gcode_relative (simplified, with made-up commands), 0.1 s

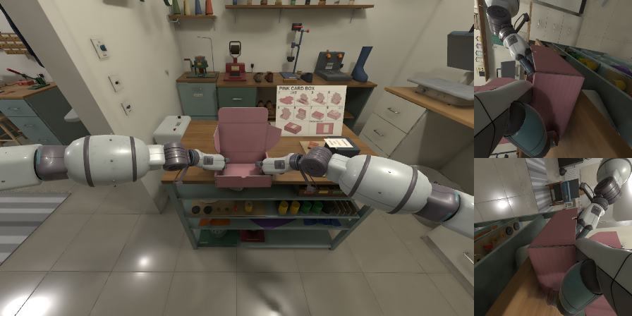R 777 -143 847, 73 5 -68, -4 100 3, 3, tips 18 48 151, 30 71 154, 6 72 151. L 797 92 849, 73 -5 -69, 4 100 -4, 3, tips 20 -49 150, 29 -73 153, 5 -73 154. Base. Head 0 40. Camera 231 0 1363, 77 0 -64, 0 -100 0

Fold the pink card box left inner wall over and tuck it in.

T1 G91 G1 X0.0 Y0.0 Z0.0 A0.0 B0.0 C0.0 S0.0
T1 M100 (index) 0.0 -1.0 -0.9
T2 G91 G1 X0.0 Y0.0 Z0.0 A0.0 B0.0 C0.0 S0.0
